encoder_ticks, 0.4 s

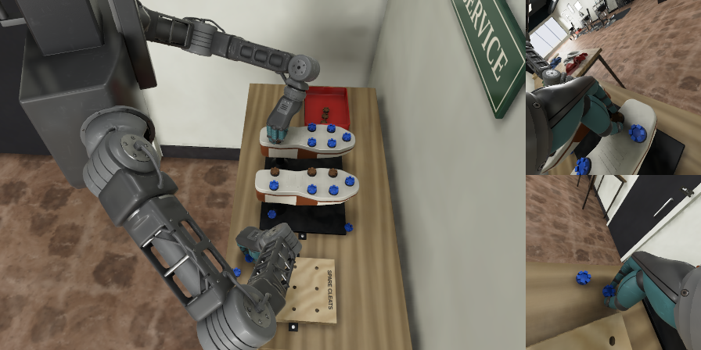R joints 48 62 -99 109 99 -45 -93, 261 -202 16, 1 3 -100, -52 85 1, 11, tips 15 27 125, 15 63 126, 6 43 74, -10 41 66. L joints 46 29 -58 90 89 -96 -88, 426 82 169, -1 1 -100, 77 64 0, 12, tips 15 -26 125, 15 -64 126, 6 -43 74, -10 -41 66. Torso joints 432. Base. Camera 153 -757 1107, 16 60 -79, 96 -27 -1
2599,2759,916,3291,3173,1539,993,11,15,27,125,15,63,126,6,43,74,-10,41,66,2572,2375,1384,3068,3066,957,1043,12,15,-26,125,15,-64,126,6,-43,74,-10,-41,66,432,0,0,2048

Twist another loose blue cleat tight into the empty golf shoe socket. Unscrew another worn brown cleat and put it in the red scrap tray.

2599,2759,916,3291,3173,1539,993,0,16,45,119,18,47,120,6,43,71,-10,41,63,2572,2375,1385,3066,3065,957,1042,0,17,-49,117,19,-43,118,6,-43,70,-10,-41,62,432,0,0,2048
